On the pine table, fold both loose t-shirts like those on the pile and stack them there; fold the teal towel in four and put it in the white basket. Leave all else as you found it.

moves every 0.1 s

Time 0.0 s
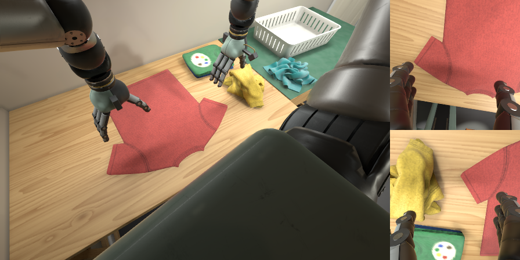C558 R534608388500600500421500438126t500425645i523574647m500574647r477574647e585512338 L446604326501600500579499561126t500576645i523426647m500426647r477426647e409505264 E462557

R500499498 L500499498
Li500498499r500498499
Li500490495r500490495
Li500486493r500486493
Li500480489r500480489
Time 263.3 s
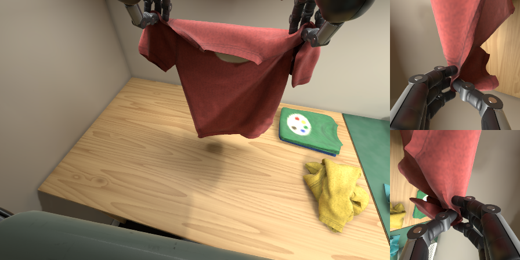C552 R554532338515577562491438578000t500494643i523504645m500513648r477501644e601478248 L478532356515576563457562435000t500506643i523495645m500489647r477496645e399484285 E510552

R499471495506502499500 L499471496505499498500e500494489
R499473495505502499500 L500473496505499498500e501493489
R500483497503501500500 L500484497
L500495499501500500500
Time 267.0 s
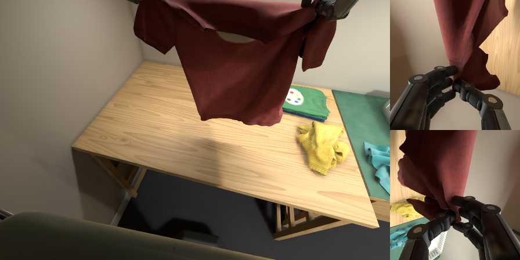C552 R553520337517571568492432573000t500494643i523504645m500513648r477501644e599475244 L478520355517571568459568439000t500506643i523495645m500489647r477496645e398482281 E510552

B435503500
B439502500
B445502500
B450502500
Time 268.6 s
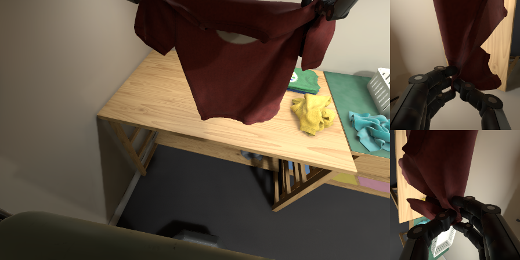C552 R554520337517571568492432573000t500494643i523504645m500513648r477501644e599475244 L478520355517571569459568439000t500506643i523495645m500489647r477496645e398482281 E510552

hold
R500499498 L500499498
hold
hold
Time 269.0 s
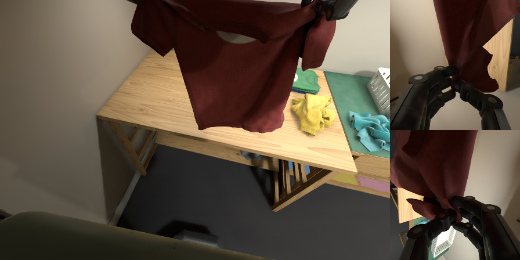C552 R553520337517571568492432573000t500494643i523504645m500513648r477501644e599475244 L478520355516571568459568439000t500506643i523495645m500489647r477496645e398482281 E510552

hold
hold
hold
hold
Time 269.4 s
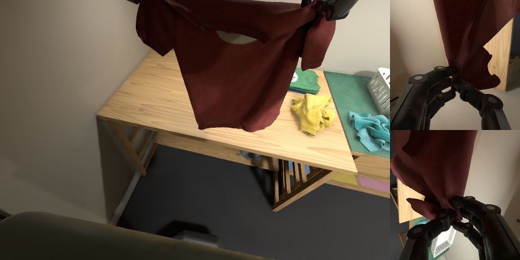C552 R554520337517571568492432573000t500494643i523504645m500513648r477501644e599475244 L478520355516571568459568439000t500506643i523495645m500489647r477496645e398482281 E510552

hold
R499510496499499500500 L499510496499501501500
R498522493497498499500 L498522493498502502500
R498527492496497499500 L498527493497502503500
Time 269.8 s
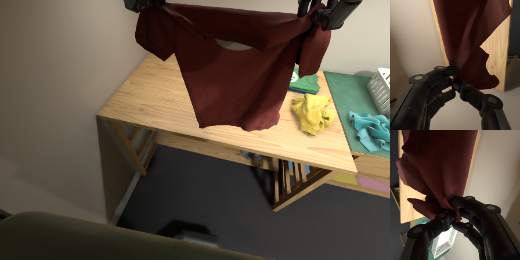C552 R553525336517573567490434574000t500494643i523504645m500513648r477501644e600476246 L477525354516572567457566439000t500506643i523495645m500489647r477496645e397484282 E510552

R497526492496498499500 L498527492496502503500
R498527492496498499500e503504506 L497527492496502503500e496506505
R498528492496497499500e503504506 L497528492497502502500e496506505
R498529492495497499500 L498528493497502503500e497506507
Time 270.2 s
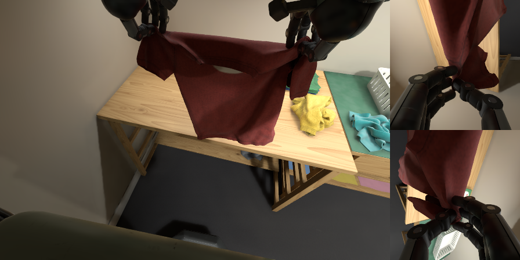C552 R552538333515576563486439578000t500494643i523504645m500513648r477501644e602478248 L476538351515576563452561437000t500506643i523495645m500489647r477496645e395486284 E510552

R499529494495498499500 L499529495496503503500e499507510
R500530497495498500500 L500531497496502502500e500507511
R499532498495498501500 L499533498495502502500
R500534497495498500500 L499533498495502502500
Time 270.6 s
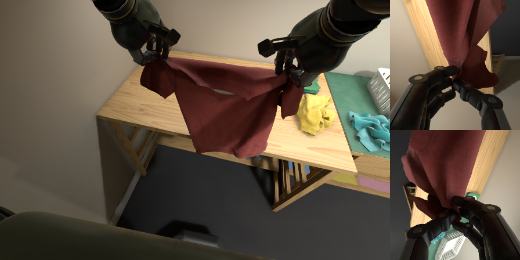C552 R551552331514581557483445582000t500494643i523504645m500513648r477501644e604481253 L476552350514581557448555435000t500506643i523495645m500489647r477496645e395490289 E510552

R500534497495498500500 L500534497495502502500
R500535497495498500500 L500535498496501503500
R500537498494498500500e501511518 L500537498495502503500e506508515
R500538499494498500500e499511518 L500537499495502502500e506509515
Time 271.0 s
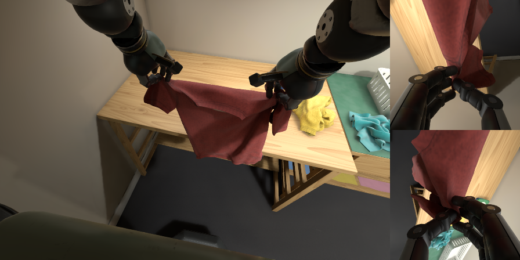C552 R551568331512585551481452586000t500494643i523504645m500513648r477501644e605486261 L476568349512585551444548432000t500506643i523495645m500489647r477496645e397493295 E510552

R500539499494498501500e500513520 L500539499495502502500e506511517
R500539499495499501500 L500540499495502502500
R501540499496499500500 L500541499496501502500
R501542500496499500500 L501542500496501502500
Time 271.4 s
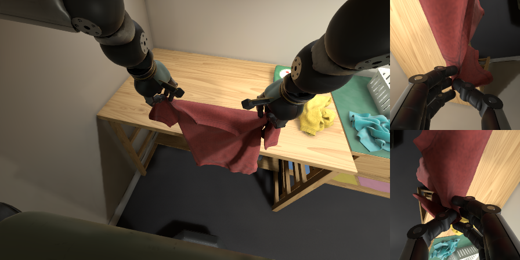C552 R551586331511589544479459589000t500494643i523504645m500512648r477501644e604492270 L476586349511589544441541430000t500506643i523495645m500489647r477496645e400499303 E510552

R500542501496499501500 L500542501496501501500e509517519
R501543501496499501500 L500542502496501501500
R501540503496499501500e498522521 L501540504497501501500
R502538505e499525521 L501539505
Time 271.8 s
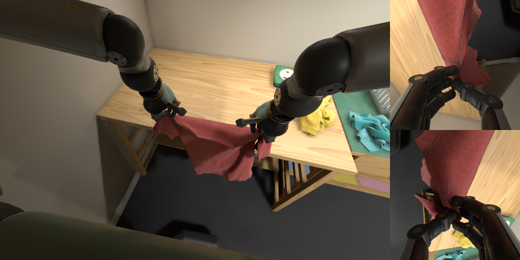C552 R552605332509592538479464591000t500494643i523504645m500512648r477501644e604502280 L476605350509592538440536429000t500506643i523495645m500489647r477496645e404507311 E510552

R502537508e504534521 L502537508e504532520
R504535515503500500500e503535520 L504535516502500500500
R506534524505500499500e503537518 L505535524504500499500
R507529530506500499500e504537515 L507529530506501499500
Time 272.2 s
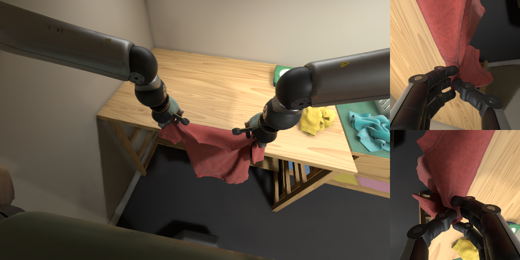C552 R553619338510591540479463590000t500494643i523504645m500512648r477501644e605517289 L478619356509591540440537429000t500506643i523495645m500489647r477496645e407519319 E510552

R508523531506500499500 L507522531506500499500
R508513531507499499500e502522507 L508513531507500498500e502526509
R507507531508499498500e504524505 L507507530508500498500e498526507
R506503531508500498500e503521504 L506504530508500498500e502517506
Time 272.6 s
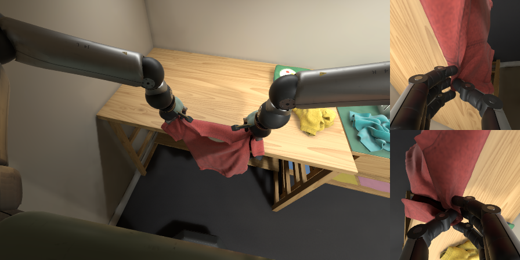C552 R557628353512586549477455586000t500494643i523504645m500512648r477501644e606528292 L481629371511586549441546434000t500506643i523495645m500489647r477496645e409529323 E510552

R507503531508500498500e499514504 L507502532508500498500e506511506
R508502532509500498500e497509504 L507502532508500498500e507510505
R507502531509500498500e497509504 L507502531508501498500e507510505
R507501531508500499500e497509504 L507501531508501498500e508510505
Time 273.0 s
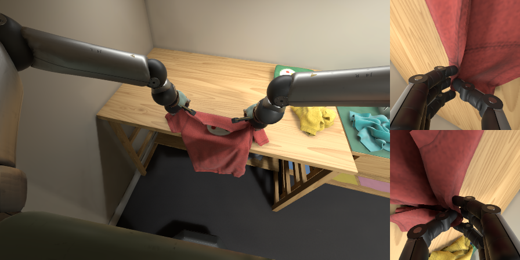C552 R560630368515580559476445580000t500495643i523504645m500512648r477501644e605533294 L484630386514580558442554439000t500506643i523495645m500489647r477496645e412533325 E510552

R507501531508500499500e496509504 L508500531508500498500e509510505
R507501530508500498500e495509505 L507501529508500498500e510510505
R507501529507500498500e494508505 L507501529508500498500e510509504
R507501528507500499500e494508505 L507501528507500498500e511511505
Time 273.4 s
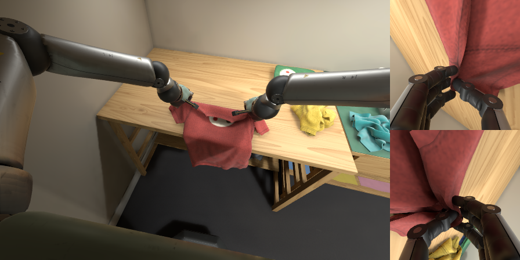C552 R563631382517573567474438574000t500495643i523504645m500512648r477501644e603536296 L488631400516572567444562446000t500506643i523495645m500489647r477496645e416537327 E510552

R506501527507500499500 L506501527507500498500
R506500527507499498500 L507501527507500498500e507518503
R505501524506499499500e499519503 L505501524506500499500e506519504
R504500515504500500500e502516501 L503500514504500499500
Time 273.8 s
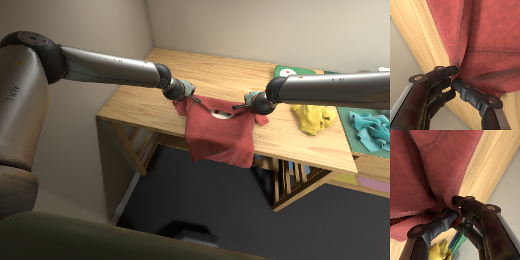C553 R566632394518566573473432568000t500495643i523504645m500512648r477501644e602541298 L491632412517566573445568452000t500506643i523495645m500489647r477496645e419544329 E510552

Re501508501 L501499504
hold
hold
hold
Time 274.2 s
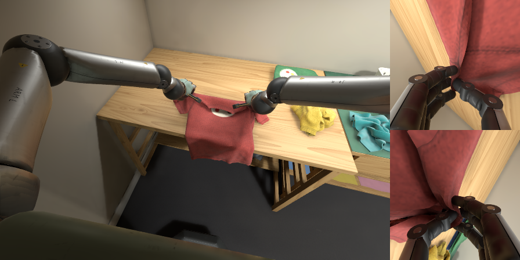C552 R567632395518565574473431567000t500495643i523504645m500512648r477501644e602542298 L491632414518564574446570453000t500506643i523495645m500489647r477496645e419544329 E510552

hold
hold
hold
hold
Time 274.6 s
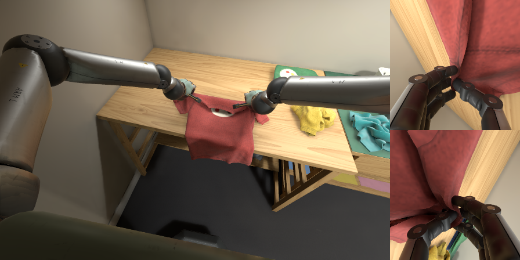C553 R567632395518565574473431567000t500495643i523504645m500512648r477501644e602542298 L491632413518564574446570453000t500506643i523495645m500489647r477496645e419544329 E510552

hold
hold
L500499499
hold
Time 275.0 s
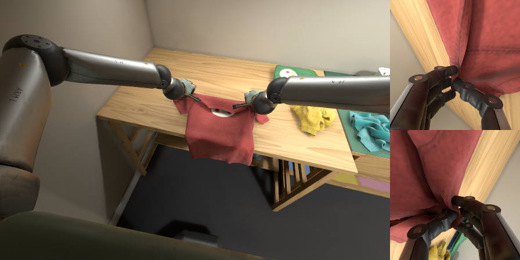C553 R567632395518565574473431567000t500495643i523504645m500512648r477501644e602542298 L491632413518564574446570453000t500506643i523495645m500489647r477496645e419544329 E510552

hold
hold
hold
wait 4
R502500508502500499500 L502500508502500500500
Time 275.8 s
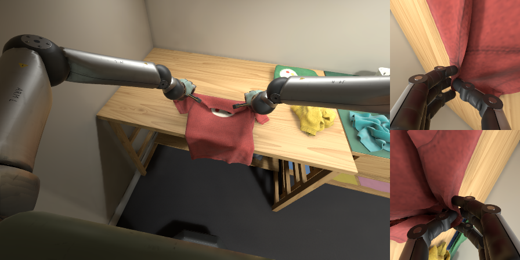C553 R567632395518565574473431567000t500495643i523504645m500512648r477501644e602542298 L491632413518564574446570453000t500506643i523495645m500489647r477496645e419544329 E510552

R504501518504500498500 L504500517504500499500
R505502523505500498500 L505502523505500499500
R506501525506500499500 L505502525505500499500
R506500526506500499500 L506501526506501499500e519511504
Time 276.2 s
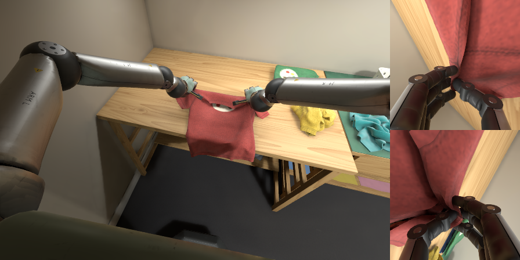C553 R568632403519560578472428563000t500495643i523504645m500512648r477501644e599546300 L493633422519560578446572457000t500506643i523495645m500489647r477496645e424549330 E510552

R506501528507500499500e489518506 L507500527507500499500e522513505
R506501529507499498500e488521506 L508500528507500498500e524517503
R508502528506500498500e484519507 L507502528506500498500e521522501
R507501527506500499500e481517507 L506502527506500499500e521526500
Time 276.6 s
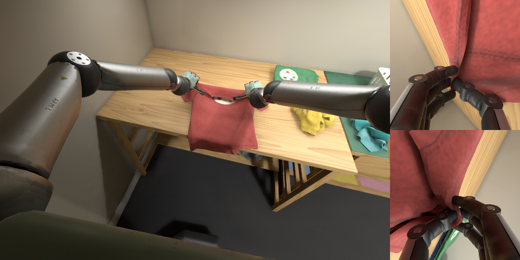C553 R571633416520552583469423556000t500495643i523504645m500512648r477501644e593553303 L496633434520552583448577464000t500506643i523495645m500489647r477496645e433555331 E510552

R505501525506499499500e481521507 L504502525506500499500
R504500523506500499500e483524504 L505501522505500499500
R505500518505500499500 L505500518504500499500
R503500510 L503499510503500499500
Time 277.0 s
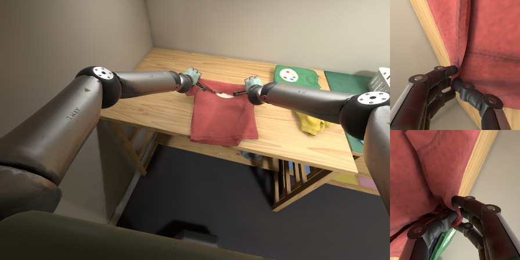C553 R574634428521545587468419549000t500495643i523504645m500512648r477501644e587561304 L499634447521545587449581470000t500506643i523495645m500489647r477496645e442563330 E510552

hold
hold
R501498498
hold
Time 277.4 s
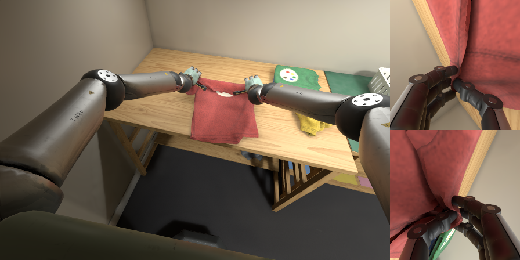C553 R575634429521544587468419548000t500495643i523504645m500512648r477501644e586562305 L499634448521544587450581471000t500506643i523495645m500489647r477496645e443564330 E510552

hold
hold
R500499498
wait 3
Rt500506498i500499500m500490497r500501501 Lt500496498m500507498r500499500
Rt500499500i500504501m500495498r500506502 Lt500501500i500496501m500503499r500496501
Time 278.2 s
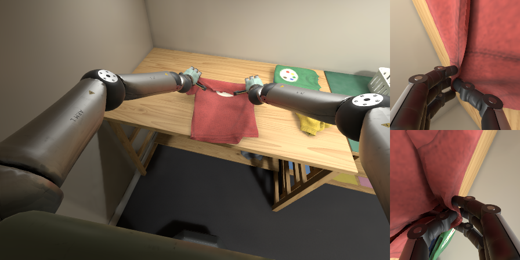C553 R575634429521544587468419548000t500495643i523504645m500513648r477501644e586562304 L499634448521544587450581471000t500506643i523495645m500489647r477496645e443564330 E510552

Rt500492501i500509501m500500498r500511502 Lt500508501i500492501m500499499r500492501
Rt500490502i500510502m500501498r500512502 Lt500510501i500491501m500497499r500491501
Rt500490501 Lt500510502i500493501
Rt500493501m500502500 Lt500506501i500497501
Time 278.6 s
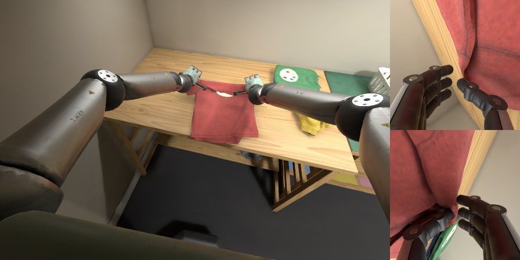C553 R575634429521544587468419548008t500487644i523513646m500513646r477512646e586562304 L499634448521544587450581471009t500514644i523487646m500487646r477487646e443564330 E510552

Rt500497500 Lt500502500
hold
Rt500497500i500504500m500504500r500504500 Lt500504500i500496500m500496500r500496500
Rt500494500i500506500m500506500r500506500 Lt500506500i500494499m500494500r500494500
hold
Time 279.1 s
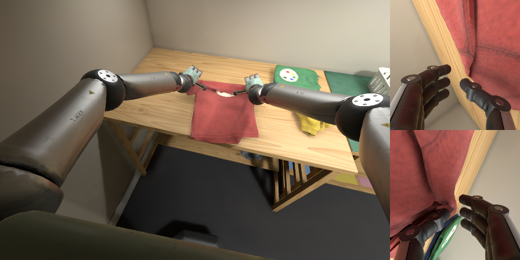C553 R575634429521544587468419548015t500483645i523515647m500515646r477516647e586562304 L499634448521544587450581471015t500517644i523484647m500484646r477484646e443564330 E510552

Li500497500
hold
hold
R499494492t500497500i500504500m500504500r500503500 L498494493t500504500i500496500m500496500r500496500
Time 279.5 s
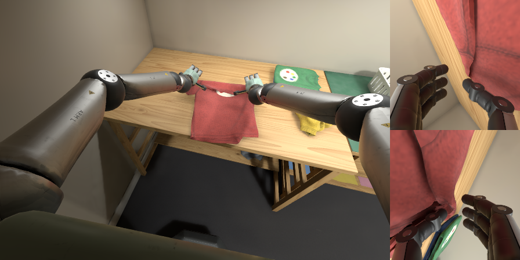C553 R575634429521544587468419548024t500478645i523520647m500520647r477520647e586562304 L499634448521544587450581471024t500521645i523480647m500480646r477480646e443564330 E510552

R496486480t500494500i500506500m500506500r500506500 L495486482t500506500i500494500m500494500r500494500
R494479473t500497500i500503500m500504500r500503500 L493479473t500504500i500496500m500496500r500496500
R493476472t500495500i500505500m500505500r500505500 L494476471t500505500i500495500m500495500r500495500
R494478474499499498500t500498500i500502500m500502500r500502500e517480494 L495478473499501501500i500497500m500498500r500498500
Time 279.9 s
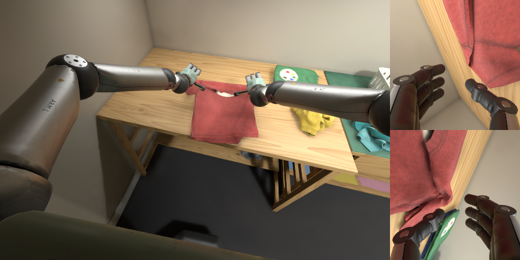C552 R572626418521544588467419548034t500473645i523525647m500525647r477525647e597554301 L496626437521544587450581471035t500527645i523475647m500474646r477474646e430555331 E510552

R497483477498497494500t500496500i500504500m500504500r500504500e511480496 L497483478497503503500t500504500i500496500m500497500r500497500
R499487480496495491500m500502500 L498488481495504505500m500497500r500498500
R501488482495493489500t500496500i500503500m500503500r500503500 L500491481494504506500m500498500r500498500
R503488481495492487500 L502491481493504507500i500499500m500498500r500498500e501483501
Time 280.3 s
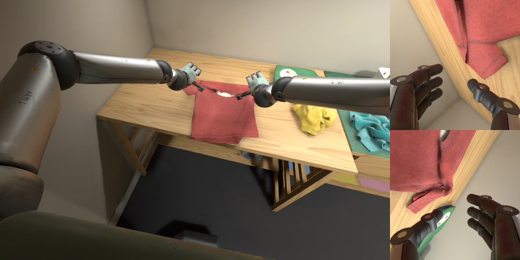C553 R572620410520546587452427549041t500470645i523528647m500528647r477528647e602545298 L496621428522552583442575469041t500530645i523472647m500472647r477472646e423548330 E510552

R504488481494491486500i500502500m500503500r500502500e512488491 L504490481492505508500t500501500
R506489482494491486500t500497500i500503500m500503500r500503500e512490491 L506490482491505508500i500499500
R507490483494491485500t500498500e510490492 L506493484491505508500
R507491485494491485500t500497500i500503500m500502500r500503500e508490493 L508493485492505508500t500501500i500499500r500499500
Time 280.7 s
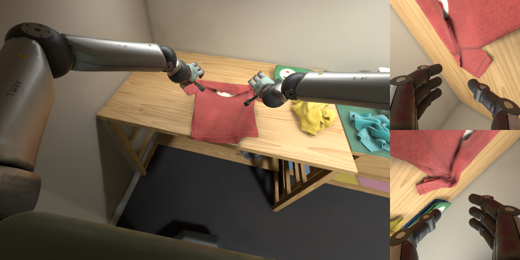C552 R574616402518549585431445547046t500468645i523531647m500531647r477531647e608539294 L498618421521564574431563465042t500530645i523471647m500471647r477471646e424540330 E510552

R508492486494491486500t500498500e509491492 L508493485492504507500
R509492485494492486500t500498500i500502500m500502500r500502500e508491492 L508494485492504507500t500501500i500499500m500499500
R509492486494492487500e507492493 L508495486492505507500
R508493487494492487500t500498500i500502500m500502500r500502500e508497493 L508495487493505507500t500501500r500499500
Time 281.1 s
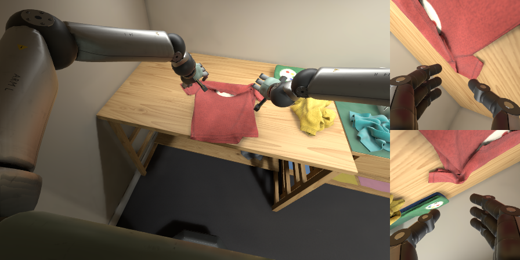C552 R577613397518553583417463542049t500466645i523533647m500533647r477533647e612534290 L501617415519573566423553464043t500531645i523470647m500470647r477470646e428535330 E510552

R507493488495492487500e510502492 L508494488493504507500
R506494488496493488500t500498500i500502500m500502500r500502500e508501493 L507495488493504507500
R506493488496494490500 L507494489494504506500
R505492489496494490500t500498500m500502500r500502500 L506495489495503505500t500501500i500499500m500499500
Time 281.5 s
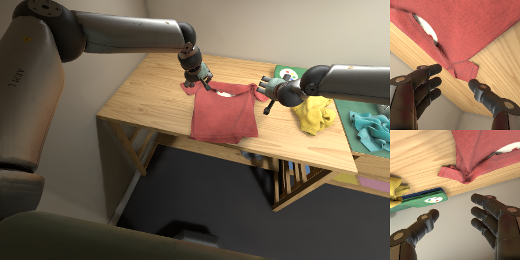C552 R581610392519556581407483533052t500464645i523534647m500534647r477534647e616533285 L505615410515581556415540465044t500532645i523470647m500470647r477470646e435531330 E510552

R505493489496494490500i500501500r500501500 L504496489495503505500
R503495492497495492500 L503496491496503504500
R501497496 L501497495498501502500
R500499498
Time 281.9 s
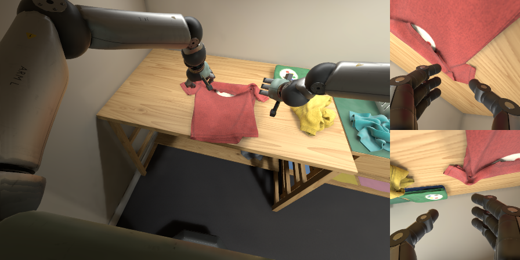C552 R582609389519557580404493528054t500463645i523535647m500535647r477535647e617530284 L506614407513585552412534466045t500532645i523469647m500469647r477470646e438529330 E510552

R499499499
hold
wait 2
R498499499
hold
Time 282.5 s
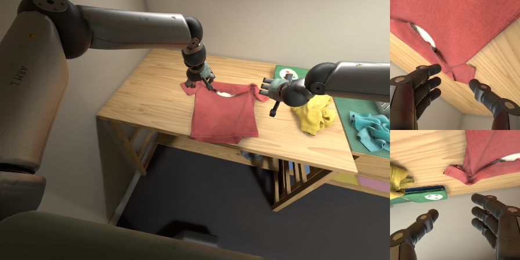C552 R582609389519557580404493528054t500463645i523535647m500535647r477535647e617530284 L506614407512585552412534466045t500532645i523469647m500469647r477470646e438529329 E510552

hold
hold
R499498499 B501496499
B503484495
B506468491
